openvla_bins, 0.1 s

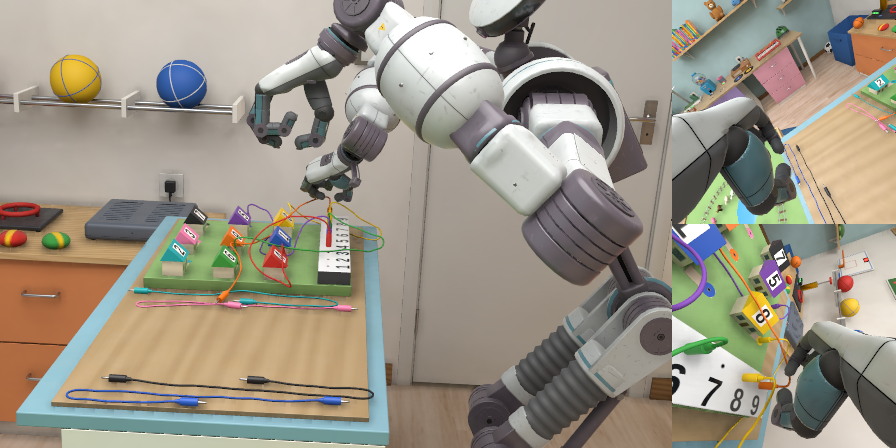R -11 -65 2213, 18 57 80, -94 -13 30, 10, tips 24 37 133, 26 82 135, 9 54 92. L -75 -116 1378, -5 96 29, 99 8 -9, 8, tips 24 -39 133, 26 -79 135, 9 -54 93. Base. Camera 688, 5 -96 -28

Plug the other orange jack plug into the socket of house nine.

128 119 125 128 128 128 18 128 129 128 128 125 128 128 128 128 128 128 128 128 128 128 16 128 128 128 128 128 128 128 128 128 128 128 128
